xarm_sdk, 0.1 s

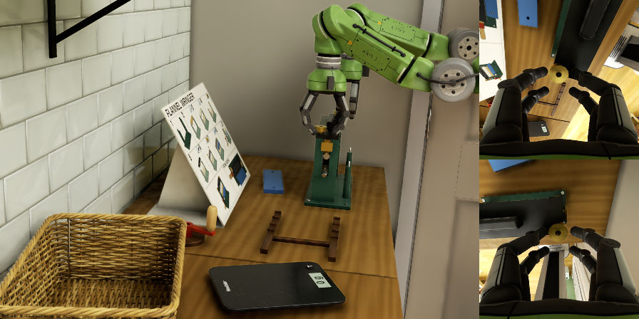R 596 -121 1103, 0 0 -100, -5 -100 0, 35, tips 18 -26 147, 18 25 147, -18 25 147, -18 -25 147. L 647 126 1102, 0 1 -100, -97 -25 0, 35, tips 18 25 146, 18 -26 147, -18 -25 146, -18 25 147. Base. Camera 581 1712 1442, 16 -95 -26, -98 -18 5
right.set_servo_cartesian([595.9, -120.8, 1103.3, 179.8, -0.1, -3.1])
right.set_gripper_position(238)
right.move_thumb(18.3, -25.9, 146.6)
right.move_index(18.4, 25.4, 146.5)
right.move_middle(-18.4, 25.2, 146.6)
right.move_ring(-18.4, -25.2, 146.6)
left.set_servo_cartesian([646.9, 125.7, 1102.2, -179.7, 0.3, -75.4])
left.set_gripper_position(234)
left.move_thumb(18.1, 25.0, 146.2)
left.move_index(18.4, -25.6, 146.5)
left.move_middle(-18.4, -25.0, 146.2)
left.move_ring(-18.4, 25.3, 146.6)
base.move(0.0, 0.0, 0.0)

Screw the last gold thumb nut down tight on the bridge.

right.set_servo_cartesian([595.3, -121.0, 1102.6, 179.8, 0.0, -4.1])
right.set_gripper_position(156)
right.move_thumb(18.3, -17.9, 146.6)
right.move_index(18.4, 17.4, 146.5)
right.move_middle(-18.4, 17.2, 146.6)
right.move_ring(-18.4, -17.2, 146.6)
left.set_servo_cartesian([646.9, 126.2, 1102.0, -179.8, 0.3, -76.4])
left.set_gripper_position(158)
left.move_thumb(18.1, 18.0, 146.2)
left.move_index(18.4, -17.6, 146.5)
left.move_middle(-18.4, -17.0, 146.2)
left.move_ring(-18.4, 17.3, 146.6)
base.move(-0.1, -0.1, 0.0)
